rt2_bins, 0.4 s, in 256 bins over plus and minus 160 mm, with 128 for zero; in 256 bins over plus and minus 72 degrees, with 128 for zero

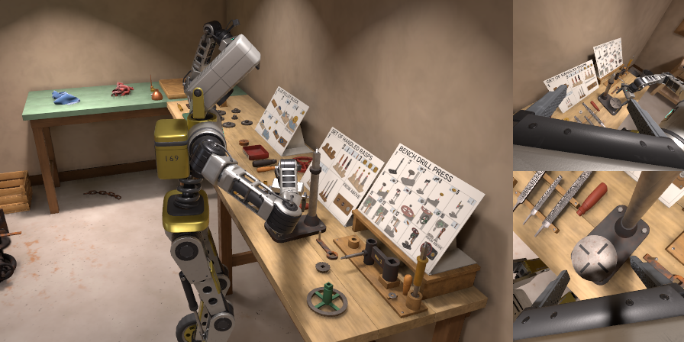R 345 -55 133, 10 35 -93, 92 -38 -4, 110. L 246 320 601, 68 -54 -50, -64 -77 -3, 110. Base. Camera 14 -1520 1005, 13 89 -44, 99 -14 1

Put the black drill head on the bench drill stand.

0 170 70 153 110 137 61 140 128 128 128 128 128 128 0 128 128 128
